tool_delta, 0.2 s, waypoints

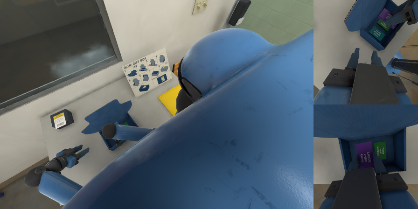R -294 779 216, -26 92 28, 75 1 67, 43. L -438 732 86, 22 80 56, 93 -1 -36, 39. Base. Head -49 62. Camera 922, 0 88 47, 100 0 0

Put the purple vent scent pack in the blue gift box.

R494480514498502505491 L500500500 B500500500 E501500
